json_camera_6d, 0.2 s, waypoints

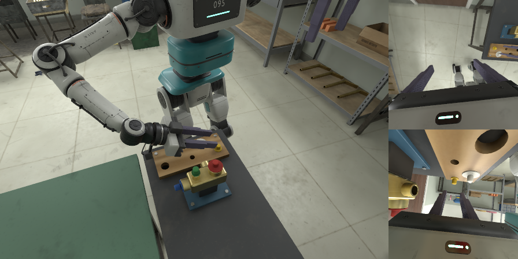R 55 32 682, 88 10 46, -27 -71 65, 42. L 377 -281 572, 2 68 73, -84 41 -35, 128. Base. Camera 610, -2 -68 -74
{"right": {"position": [0.055, 0.032, 0.682], "rotation": [-0.392, 0.699, 0.598, -0.267, -0.709, 0.653], "gripper": 0.042}, "left": {"position": [0.377, -0.281, 0.572], "rotation": [0.538, 0.612, -0.579, -0.843, 0.406, -0.354], "gripper": 0.128}, "base": [0.000, 0.000, 0.000]}

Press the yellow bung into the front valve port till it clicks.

{"right": {"position": [0.061, 0.038, 0.690], "rotation": [-0.395, 0.701, 0.594, -0.269, -0.706, 0.655], "gripper": 0.042}, "left": {"position": [0.377, -0.281, 0.572], "rotation": [0.538, 0.612, -0.579, -0.843, 0.405, -0.354], "gripper": 0.128}, "base": [0.000, 0.000, 0.000]}
